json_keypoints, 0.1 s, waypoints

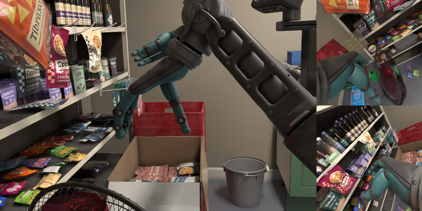R 567 -34 1098, 88 33 -35, 29 -94 -16, 62, tips 15 8 124, 21 85 126, 4 85 125, -13 86 121. L 500 332 981, 0 0 -100, -100 0 0, 96, tips 15 12 123, 21 -106 124, 4 -106 125, -13 -107 122. Base. Camera 438 959 1159, 8 -97 -21, -100 -7 -5
{"right": {"points": [461.3, -73.0, 1139.6, 554.6, 5.1, 1104.2, 578.4, -72.1, 1091.1], "thumb": [14.9, 8.3, 124.3], "index": [21.3, 85.1, 125.5], "middle": [4.1, 85.1, 125.0], "ring": [-12.8, 85.6, 121.3]}, "left": {"points": [499.8, 331.9, 1100.7, 441.8, 331.8, 980.7, 557.8, 331.9, 980.6], "thumb": [15.0, 12.0, 123.1], "index": [21.1, -105.6, 124.2], "middle": [4.0, -106.2, 125.3], "ring": [-12.6, -106.9, 121.5]}, "base": [0.0, 0.0, 0.000]}

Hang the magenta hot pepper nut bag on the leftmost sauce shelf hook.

{"done": true}
